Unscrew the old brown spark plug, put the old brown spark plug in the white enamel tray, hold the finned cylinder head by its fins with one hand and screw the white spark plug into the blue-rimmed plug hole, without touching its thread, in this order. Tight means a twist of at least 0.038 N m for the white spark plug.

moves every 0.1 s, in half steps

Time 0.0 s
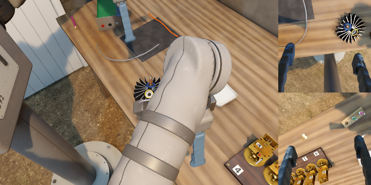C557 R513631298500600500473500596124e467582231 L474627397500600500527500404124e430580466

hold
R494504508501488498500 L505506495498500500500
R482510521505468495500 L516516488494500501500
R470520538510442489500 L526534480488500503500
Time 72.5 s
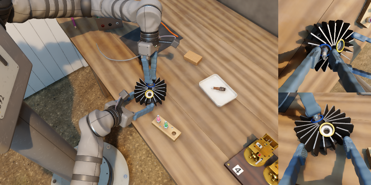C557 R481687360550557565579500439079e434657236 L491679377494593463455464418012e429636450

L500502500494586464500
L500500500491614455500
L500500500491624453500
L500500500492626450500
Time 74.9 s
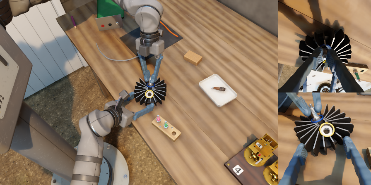C557 R481687360550558565579500439079e434657236 L491679377494593463576480438009e435610460

L500500500491624451500
L500500500492626450500
L500500500493620452510
L500500500494586466500
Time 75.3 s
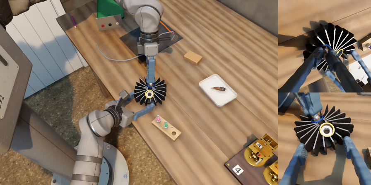C557 R481687360550558565579500439079e434657236 L491679377494593463505463407009e435607460

L500500500498546482500
hold
L500500500500504498500
hold
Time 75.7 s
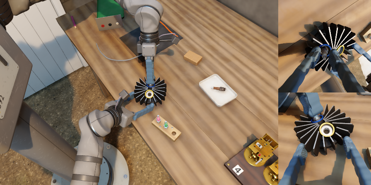C557 R481687360550558565579500439079e434657236 L490679377494593463491463408019e436607460

hold
hold
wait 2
L500500500504454518500
L500500500506410536500
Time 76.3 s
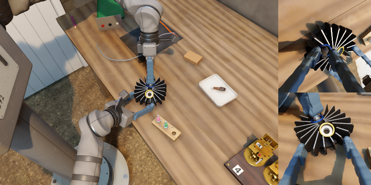C557 R481687360550558565579500439079e434657236 L491679377494593463507463407019e435607460

L500500498508378550500
L500502500508370552500
L500500500508368553500
L500500500510368551500
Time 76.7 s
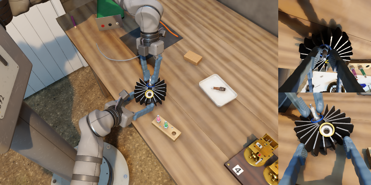C557 R481687360550558565579500439079e434657236 L491679377494593463573479435019e435610460

L500500500510368551500
L500500500508370552500
L500500500508370552500
L500500500508368552500
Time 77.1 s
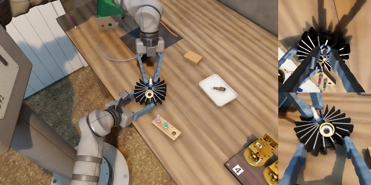C557 R481687360550558565579500439079e434657236 L491679377494593463597514520019e434613459

L500500500510368553500
L500502500508368553500
L500500500508368552500
L500502500510368551500
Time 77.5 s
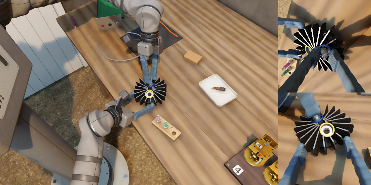C557 R481687360550557565579500439079e434657236 L491679378494593463543536583019e433616459

L500500498510370551500
L500500498510370551500
L500500500508368552500e492532492
L500500500508368552500
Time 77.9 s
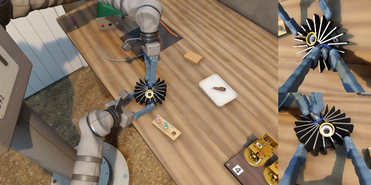C557 R481687360550557565579500439079e434657236 L491679377494593463468533589019e432621457

L500500500508368553500
L500500500508370553500
L500500500510370553500
L500500500510368551500
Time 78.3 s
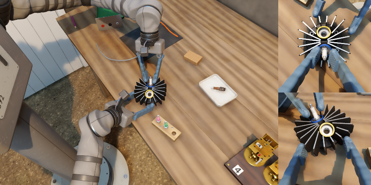C557 R481687360550557565579500439079e434657236 L491679377494593463403504525019e431626456

L500500500510368551500
L500500500508368552500
L500500500508370553500
L500502500508376550500
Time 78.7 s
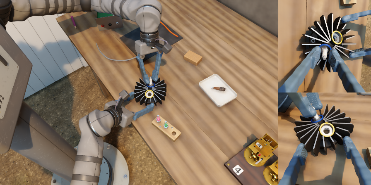C557 R481687360550557565579500439079e434657236 L491679377494593463419474447019e430632453

L500502500506414536500
hold
L500500500
L500500500500498500500
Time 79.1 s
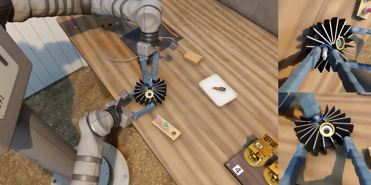C557 R481687360550557565579500439079e434657236 L490680377494593463441467427019e429634452

hold
L500500500
L500500500500502500481
hold
L500500500499512496500
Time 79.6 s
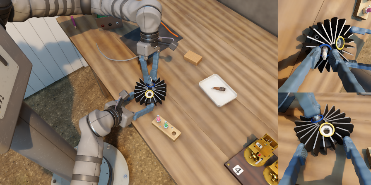C557 R481687360550557565579500439079e434657236 L490680377494593463440467427014e429634452

L500500500497548480500
L500500500493590463500e504482509
L500498500493620452500
L500498500492630448500
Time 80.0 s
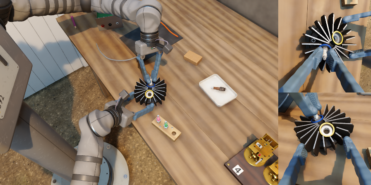C557 R481687360550558565579500439079e434657236 L491680377494593463410479462008e430631453

L500498500492632448500
L500498500490632449500
L500498500490632449500
L500498500490630447500
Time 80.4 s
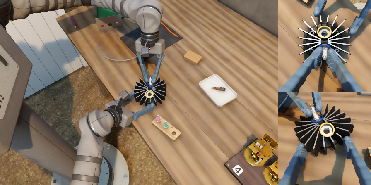C557 R481687360550557565579500439079e434657236 L491680377494593463406506533008e431625456

L500498500492630447500
L500498500492630447500
L500500500492632447500
L498500500492632448500
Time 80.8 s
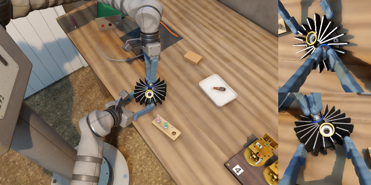C557 R481687360550557565579500439079e434657236 L491680377494593463476535591008e432620458

L498500500492632448500
L498500500492632448500
L498500500490632449500
L498500500491628451500
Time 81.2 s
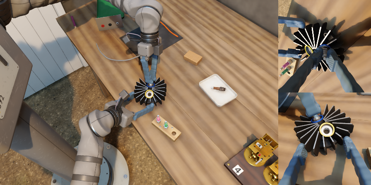C557 R481687360550557565579500439079e434657236 L491680377494593463560533573008e434616459

L500500500492610457500
L500500500494590464500
L500500500495576470500
L500500500496570472500
